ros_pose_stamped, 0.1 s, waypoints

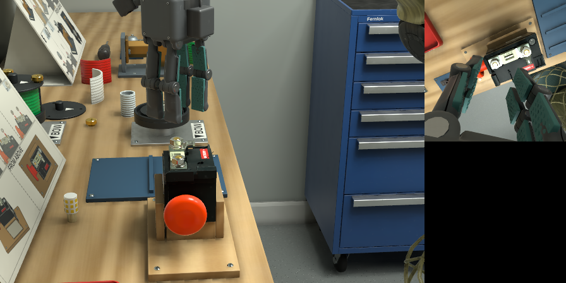R 793 11 219, 0 0 -100, -90 -43 0, 45. Camera 1192 810 525, -46 -81 -38, -87 49 0
pose: {position: {x: 0.7926, y: 0.0108, z: 0.2186}, orientation: {x: -0.846, y: 0.533, z: 0.001, w: 0.001}}
gripper: {position: 0.0453}

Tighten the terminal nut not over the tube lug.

finished: true
